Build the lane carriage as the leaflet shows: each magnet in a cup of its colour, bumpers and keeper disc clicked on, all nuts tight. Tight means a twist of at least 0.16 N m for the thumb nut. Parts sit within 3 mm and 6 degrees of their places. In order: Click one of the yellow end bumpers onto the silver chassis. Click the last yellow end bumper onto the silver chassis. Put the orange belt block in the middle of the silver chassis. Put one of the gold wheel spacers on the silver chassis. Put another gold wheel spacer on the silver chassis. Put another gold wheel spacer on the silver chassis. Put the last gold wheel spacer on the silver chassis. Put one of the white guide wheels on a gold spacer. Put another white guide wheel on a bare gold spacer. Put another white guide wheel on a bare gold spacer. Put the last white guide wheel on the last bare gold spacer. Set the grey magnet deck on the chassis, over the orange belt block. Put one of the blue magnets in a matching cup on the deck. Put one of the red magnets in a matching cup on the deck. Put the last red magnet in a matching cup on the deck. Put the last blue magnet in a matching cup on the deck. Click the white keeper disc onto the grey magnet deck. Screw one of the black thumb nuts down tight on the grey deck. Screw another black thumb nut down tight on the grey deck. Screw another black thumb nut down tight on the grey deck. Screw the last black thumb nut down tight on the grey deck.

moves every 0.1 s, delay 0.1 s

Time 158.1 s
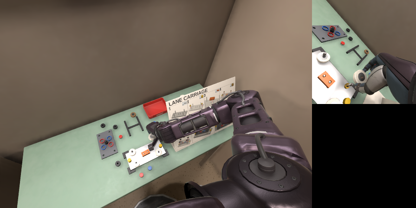C553 R494667325500600500441500581019t512517605i513559605m506538553r492535547l482535543e566588312

R502521499
R500512500
hold
hold
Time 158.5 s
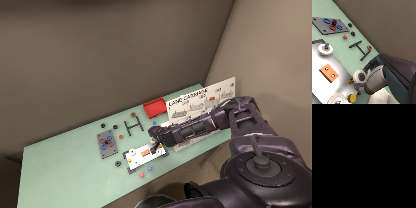C553 R495674325500600500441500581019t512517605i513559605m506538553r492535547l482535543e565592310

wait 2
R499501501
R500503502
R499505501
R499505499
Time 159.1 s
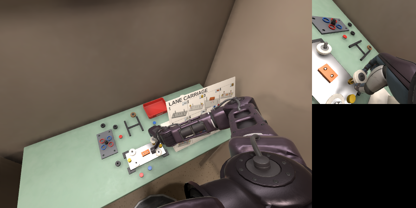C553 R496675326500600500441500581019t512517605i513559605m506538553r492535547l482535543e565593310

R499505499
R500506499
R499506499
R499506499
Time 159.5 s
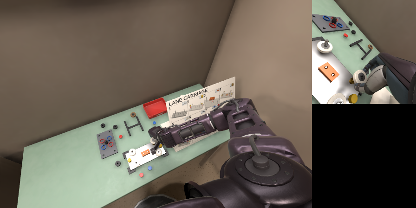C553 R495678325500600500441500581019t512517605i513559605m506538553r492535547l482535543e564594309

R499505499e497500501
R500505499
R500505500
R500506499
